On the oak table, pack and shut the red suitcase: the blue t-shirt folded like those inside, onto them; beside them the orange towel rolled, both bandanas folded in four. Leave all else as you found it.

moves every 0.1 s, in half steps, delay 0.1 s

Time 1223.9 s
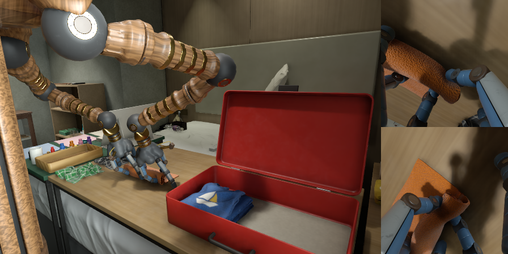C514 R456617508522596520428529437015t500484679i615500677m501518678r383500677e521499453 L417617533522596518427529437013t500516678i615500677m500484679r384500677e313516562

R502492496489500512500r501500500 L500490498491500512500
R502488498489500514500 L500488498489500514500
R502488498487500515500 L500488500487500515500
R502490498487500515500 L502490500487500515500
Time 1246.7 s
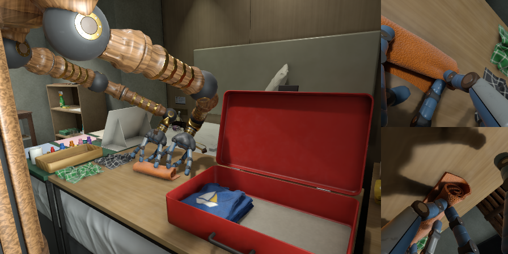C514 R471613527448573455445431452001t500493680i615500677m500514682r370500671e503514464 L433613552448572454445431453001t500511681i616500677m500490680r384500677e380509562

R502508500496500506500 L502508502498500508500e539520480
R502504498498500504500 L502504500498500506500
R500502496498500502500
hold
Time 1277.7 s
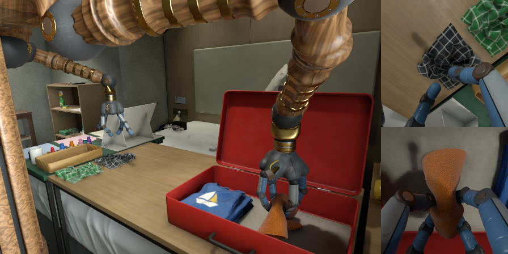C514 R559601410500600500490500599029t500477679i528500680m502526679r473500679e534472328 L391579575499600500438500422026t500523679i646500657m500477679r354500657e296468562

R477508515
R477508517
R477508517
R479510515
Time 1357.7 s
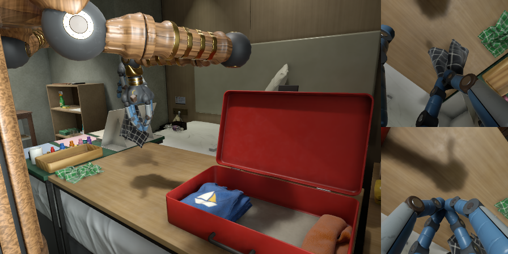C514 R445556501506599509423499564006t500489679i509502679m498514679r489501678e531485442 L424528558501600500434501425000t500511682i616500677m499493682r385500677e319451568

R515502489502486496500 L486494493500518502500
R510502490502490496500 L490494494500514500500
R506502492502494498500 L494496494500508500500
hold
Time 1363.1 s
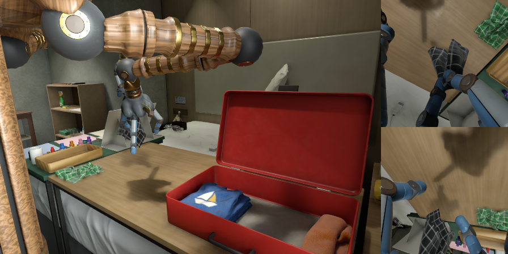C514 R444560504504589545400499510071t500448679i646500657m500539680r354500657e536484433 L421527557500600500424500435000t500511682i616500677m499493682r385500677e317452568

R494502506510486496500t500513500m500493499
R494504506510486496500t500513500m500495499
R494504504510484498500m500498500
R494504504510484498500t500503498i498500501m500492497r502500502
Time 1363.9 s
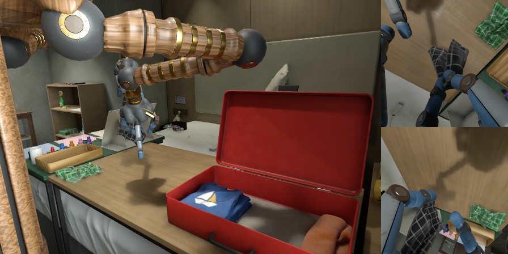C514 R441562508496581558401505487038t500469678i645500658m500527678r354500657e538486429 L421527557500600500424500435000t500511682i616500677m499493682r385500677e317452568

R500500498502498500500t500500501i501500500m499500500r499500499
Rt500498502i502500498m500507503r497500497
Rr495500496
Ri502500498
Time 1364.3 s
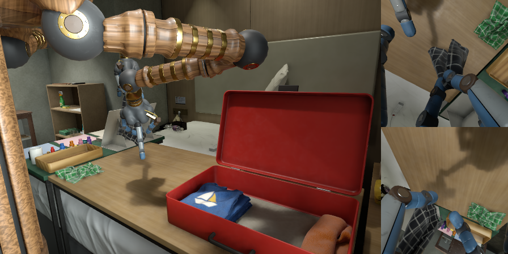C514 R441562508495580559401505485038t500470679i644500659m500528678r359500662e538486428 L421527557500600500424500435000t500511682i616500677m499493682r385500677e317452568

Rm500501500
hold
R498500498
hold
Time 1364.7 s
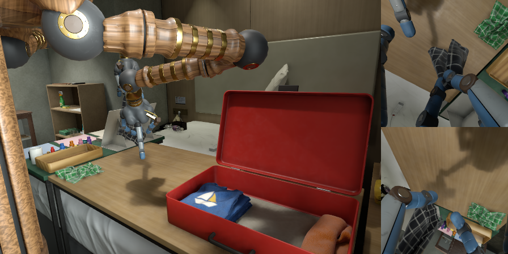C514 R440563508495580559401505485040t500470679i645500659m500529679r356500659e538486428 L421527557500600500424500435000t500511682i616500677m499493682r385500677e317452568

R500498498
hold
hold
R498502502504494498500
R494504506510488498500
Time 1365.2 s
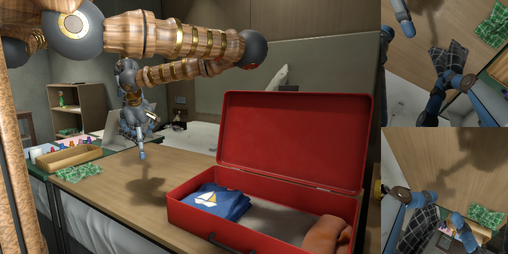C514 R440563509494580560402506483040t500470679i645500659m500529679r355500659e538486428 L421527557500600500424500435000t500511682i616500677m499493682r385500677e317452568

R494504506512486501500
R494502506512486501500
R494504508512488503500
R492504510512488503500
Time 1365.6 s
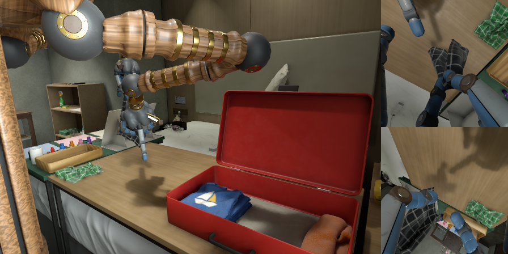C514 R438564512488574566404507474040t500470679i645500659m500529679r355500659e540489424 L421527557500600500424500435000t500511682i616500677m499493682r385500677e317452568

R492504510512486503500
R492504510514486503500
R490504510514488503500
R489504512512488503500
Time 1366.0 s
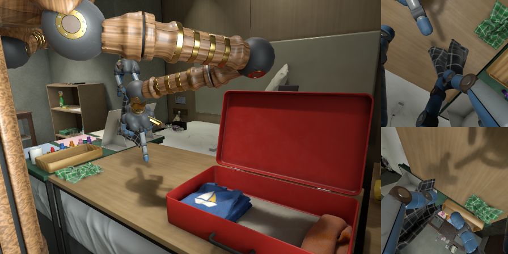C514 R436565515480567571407509465040t500470679i645500659m500530679r355500659e541493420 L421527557500600500424500435000t500511682i616500677m499493682r385500677e317452568

R489502514512488503500
R489504514514486503500
R489504514514486503500
R489504514512488503500
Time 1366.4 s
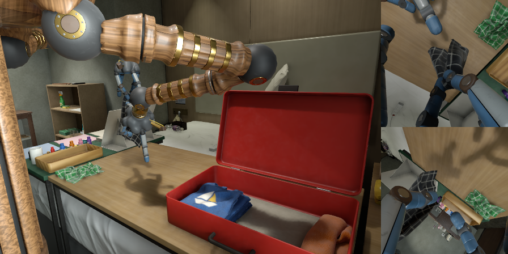C514 R433565519471560575410511457040t500470679i645500659m500530679r355500659e541498416 L421527557500600500424500435000t500511682i616500677m499493682r385500677e317452568

R487504515512488503500
R487504517512486503500
R487502517512486503500
R487504517514488503500
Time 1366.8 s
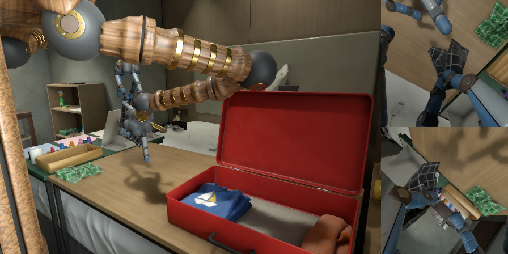C514 R430566523463553576415514449040t500470679i645500659m500530679r355500659e540501415 L421527557500600500424500435000t500511682i616500677m499493682r385500677e317452568

R485504517514488503500
R487502517512486503500
R485502519512486503500
R485504519514488503500
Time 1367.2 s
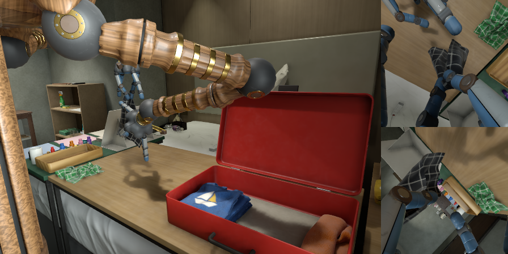C514 R426567528454545577420518442040t500470679i645500659m500530679r355500659e539507414 L421527557500600500424500435000t500511682i616500677m499493682r385500677e317452568

R485504519514488501500
R485504519512488501500
R487502517510488502500
R489502516510490502500
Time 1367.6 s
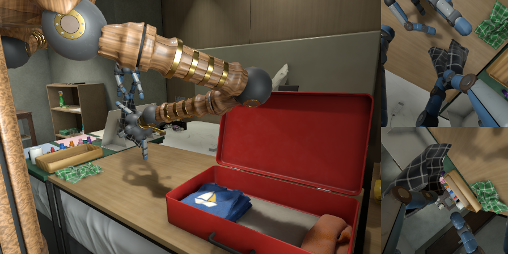C514 R423568533447538576426522437040t500470679i645500659m500530679r355500659e537512415 L421527557500600500424500435000t500511682i616500677m499493682r385500677e317452568

R491502512508492502500
R494500506506494500500
R498500502
hold
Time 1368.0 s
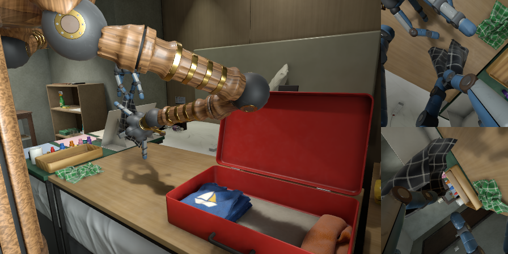C514 R421568535443534575429525435040t500470679i645500659m500530679r355500659e536515415 L421527557500600500424500435000t500511682i616500677m499493682r385500677e317452568

hold
R498500500t500503500i501500499m500498500
R496502502t500505500m500495500
R492504506500500502500t500501500m500499500r499500499
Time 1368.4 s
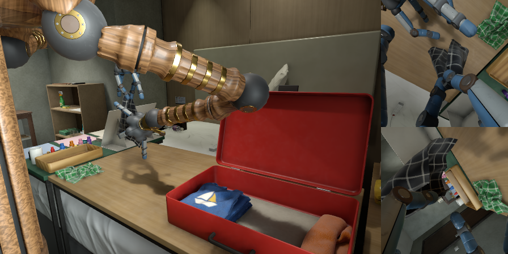C514 R421569535443534575428525435036t500473679i644500660m500528679r355500659e535516416 L421527557500600500424500435000t500511682i616500677m499493682r385500677e317452568

R490508510t500505498i501500499m500493497r500501500
R489510512t500502500i502500498m500498500r498500498
R487508513t500504498i502500498m500495498r499500499
R485506515500502500500t500507497i499500501m500490496r502500502
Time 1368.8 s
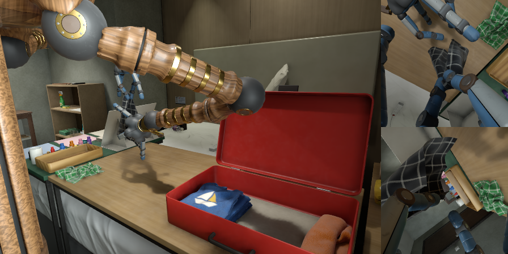C514 R418571539443534575428524435028t500476678i643500661m500523678r356500660e533518419 L421527557500600500424500435000t500511682i616500677m499493682r385500677e317452568

R485506515t500499501i504500496m500501501r497500497
R487506513
R487506513
R485506515i505500496r496500496
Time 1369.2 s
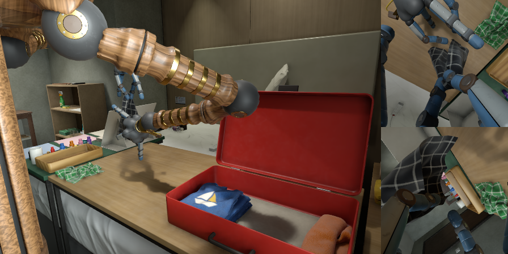C514 R415573543444534575428524435028t500476679i643500661m500523678r357500660e530521423 L421527557500600500424500435000t500511682i616500677m499493682r385500677e317452568

R485504515i503500497
R485504513r496500496
R489502512r497500497
R492500508
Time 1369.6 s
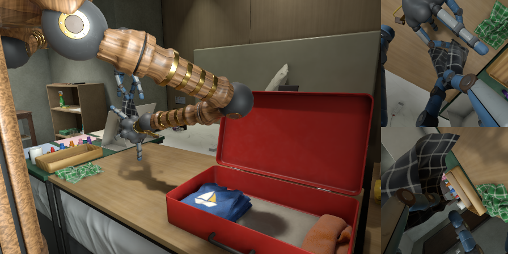C514 R412574546444534575428524435029t500476679i645500658m500524678r357500660e528522427 L421527557500600500424500435000t500511682i616500677m499493682r385500677e317452568

R494498504
Rr497500497
hold
hold
R500500498t500505500m500496500r495500496
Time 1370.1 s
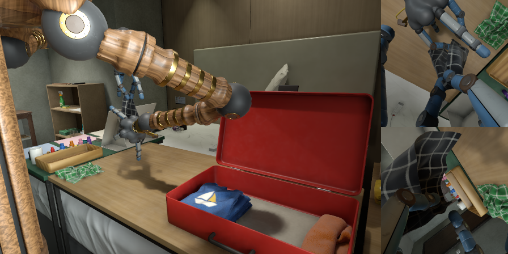C514 R411574547444534575428524435029t500476679i646500658m500524678r359500662e527522428 L421527557500600500424500435000t500511682i616500677m499493682r385500677e317452568

hold
R498498500t500506500m500495500
Rt500505500m500495500
R500498500t500505500m500495500
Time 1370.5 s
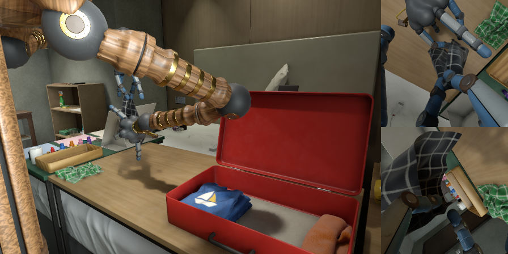C514 R411574548444534575428524435017t500482679i646500658m500519679r354500658e527523429 L421527557500600500424500435000t500511682i616500677m499493682r385500677e317452568

R500498500t500506500m500495500
Rt500506500m500495500
Rt500506500m500495500
Rt500506500m500494500
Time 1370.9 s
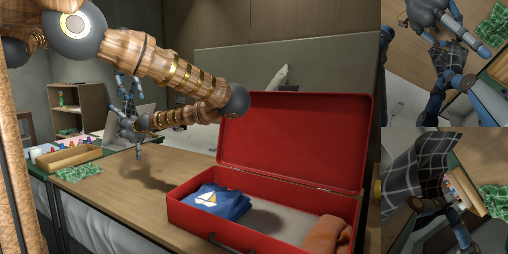C514 R411574548444534575428524435004t500490679i646500658m500513679r354500657e527522429 L421527557500600500424500435000t500511682i616500677m499493682r385500677e317452568

Rm500494500
Rt500506500m500494499
Rt500507500m500492501
Rm500491499
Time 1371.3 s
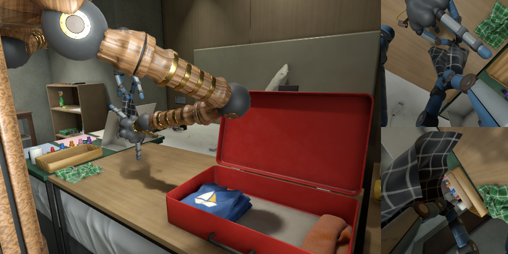C514 R411574548444534575428524435000t500493682i646500658m500511683r354500657e527522429 L421527557500600500424500435000t500511682i616500677m499493682r385500677e317452568

Rt500511495i499500501m500486491r502500501
Rt500518491i493500506m500475486r505500505
Rt500523487m500468480r508500506
Ri492500506r508500506
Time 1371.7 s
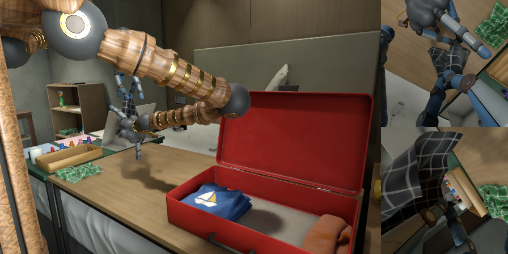C514 R411574548444534575428524435000t500495682i641500662m499511684r359500662e527523429 L421527557500600500424500435000t500511682i616500677m499493682r385500677e317452568

Ri492500506r508500506
Ri492500506r508500505
Ri492500505r508500505
Ri492500505r508500505
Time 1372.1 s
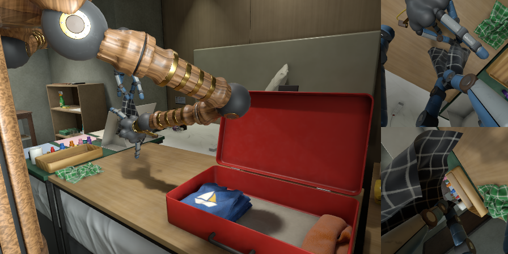C514 R411574548444534575428524435000t500496681i631500669m499511684r369500669e527523429 L421527557500600500424500435000t500511682i616500677m499493682r385500677e317452568

Ri492500505r508500505
Ri492500505r508500505
Ri492500504r509500504
Rr508500504
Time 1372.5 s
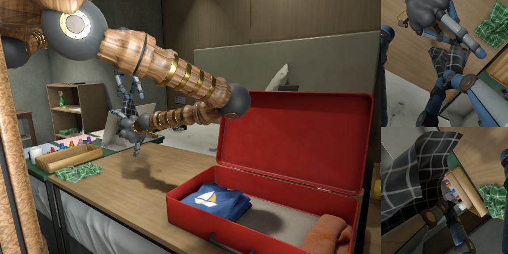C514 R411574548444534575428524435000t500496681i621500675m499511684r379500675e527523429 L421527557500600500424500435000t500511682i616500677m499493682r385500677e317452568

Ri496500501
Ri497500501
hold
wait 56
Re496512494
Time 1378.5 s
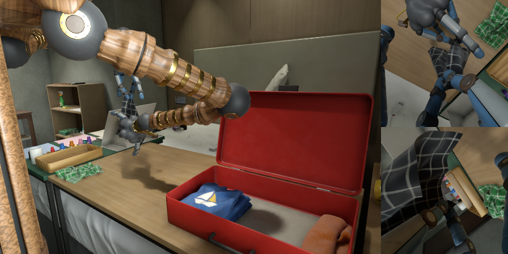C514 R411574548444534575428524435000t500496681i616500677m499511684r384500677e527523429 L421527557500600500424500435000t500511682i616500677m499493682r385500677e317452568

Re495524486
Re493528484
Re491528484
Re491528484
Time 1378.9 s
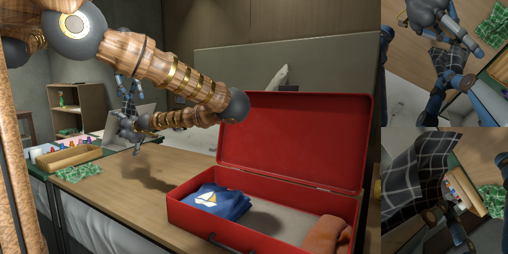C514 R411574548444534575428524435000t500496681i616500677m499511684r384500677e525528425 L421527557500600500424500435000t500511682i616500677m499493682r385500677e317451568

Re491528484
Re489530483
Re489528483
Re489528485
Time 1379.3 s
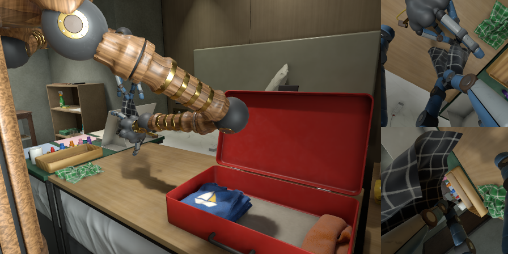C514 R411574548444534575428524435000t500496681i616500677m499511684r384500677e523535421 L421527557500600500424500435000t500511682i616500677m499493682r385500677e317452568

Re487528483
Re485530483
Re483530483
Re483532483
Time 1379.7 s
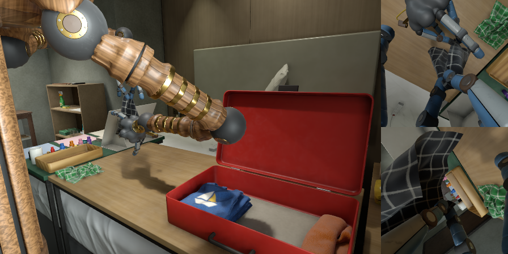C514 R411574548444534575428524435000t500496681i616500677m499511684r384500677e520542417 L421527557500600500424500435000t500511682i616500677m499493682r385500677e317452568

Re481532483
Re479534483
Re475534481
Re471536481
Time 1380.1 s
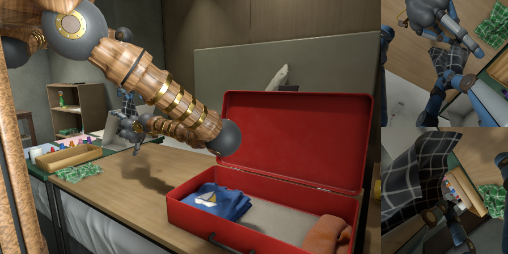C514 R411574548444534575428524435000t500496681i616500677m499511684r384500677e515550412 L421527557500600500424500435000t500511682i616500677m499493682r385500677e317452568

Re469538481
Re465540480
Re465538480
R504500494500500498500 L500498498500496500500
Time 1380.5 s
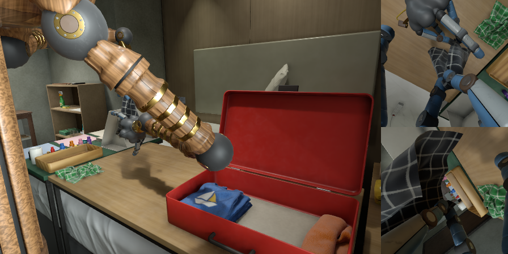C514 R411574548444534575428524435000t500496681i616500677m499511684r384500677e507559407 L421527557500600500424500435000t500511682i616500677m499493682r385500677e317452568

R507502488498498498500 L500500496500492500500
R513504485494498496500e516486501 L500502496502488500500
R517504481492498492500 L500504496502484500500e504496500
R521504477490498490500 L500504496500480500500
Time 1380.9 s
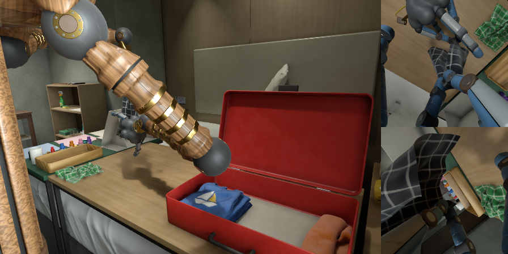C514 R413575546444538574429524434000t500496681i616500677m499511684r384500677e509557406 L421527557500600500429500429000t500511682i616500677m499493682r385500677e317451568

R521504475490496490500 L500504494500478500500
R523504477490496490500 L500506494500478500500
R525502477490496490500 L500506496500478500500e506496500
R523500477488496491500 L500506496500478500500
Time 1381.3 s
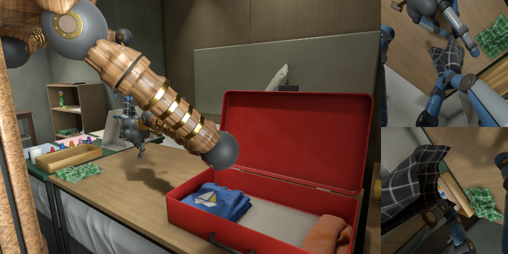C514 R418577541446547569433525430000t500496681i616500677m500511684r384500677e516551406 L421529556500600500442500418000t500511682i616500677m499493682r385500677e318450567

R523500477488498489500 L500504494500478500500
R523500479490498490500 L500504494500478500500
R523498479490496490500 L500506496500478500500
R525496479488496489500 L502506496500478500500
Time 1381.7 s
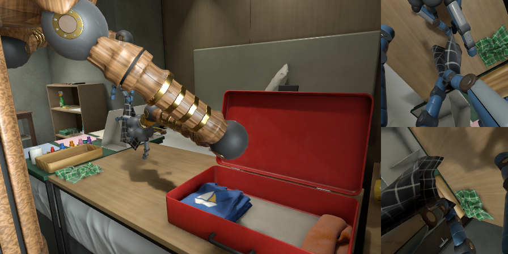C514 R424577536448556564436524427000t500496681i616500677m499511684r384500677e522543407 L421531556500600500457500410000t500511682i616500677m499493682r385500677e318450568

R527496481490496490500 L502506496502478500500
R525496481490496490500 L500504496502476500500e506494500
R525494479488498489500t500519489 L500504494500476500500
R523490479488498489500 L500504494500478500500
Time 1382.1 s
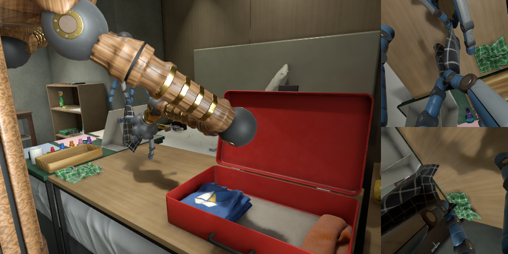C514 R429577532451565558440523424000t500497681i616500677m497511684r384500677e528535409 L421532556500600500474500403000t500511682i616500677m499493682r385500677e319449567

R525490481490496490500 L500506496500478500500
R527490481490496490500e520460511 L502506496500478500500
R527490481488496489500e517462513 L502506496500478500500
R525488483488496489500e517458517 L500504496500478500500e508494500
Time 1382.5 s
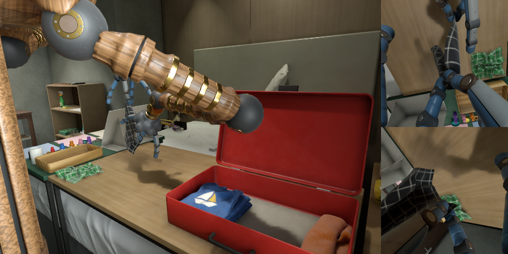C514 R435576528456573552443522421000t500497681i616500677m498511684r384500677e532526411 L422534555499600500491500400000t500511682i616500677m499493682r385500677e319449568

R525486485490496490500 L500504496500478500500
R523486485490496490500 L502506494500478498500
R523486485488496489500 L502506494500476498500
R523486487488496489500 L500504496502476500500
